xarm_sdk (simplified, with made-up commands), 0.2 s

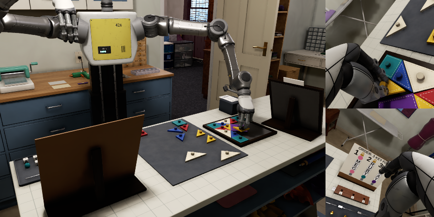R 531 -238 1318, 0 0 -100, 100 0 0, 104, tips 9 -10 133, 25 112 135, 7 113 135, -11 113 131. L 643 510 877, 0 0 -100, -94 34 0, 6, tips 17 -39 135, 27 -61 136, 7 -60 135, -11 -46 60. Base. Camera 1603 -327 1423, -86 37 -35, 39 92 0
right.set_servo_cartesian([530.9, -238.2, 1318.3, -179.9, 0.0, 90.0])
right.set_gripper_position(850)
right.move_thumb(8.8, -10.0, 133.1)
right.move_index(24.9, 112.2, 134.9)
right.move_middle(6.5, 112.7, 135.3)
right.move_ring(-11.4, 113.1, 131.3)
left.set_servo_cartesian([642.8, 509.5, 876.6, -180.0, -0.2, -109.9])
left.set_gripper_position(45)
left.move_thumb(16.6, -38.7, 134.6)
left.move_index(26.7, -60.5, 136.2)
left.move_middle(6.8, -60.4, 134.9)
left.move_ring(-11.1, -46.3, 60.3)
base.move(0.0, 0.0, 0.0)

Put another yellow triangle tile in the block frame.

right.set_servo_cartesian([531.2, -238.0, 1318.2, -179.9, 0.0, 90.0])
left.set_servo_cartesian([642.9, 508.4, 868.4, -180.2, 0.2, -108.4])
left.set_gripper_position(0)
left.move_thumb(16.6, -48.7, 131.6)
left.move_index(24.7, -53.8, 133.8)
left.move_middle(6.7, -58.3, 133.8)
left.move_ring(-11.1, -46.2, 60.5)
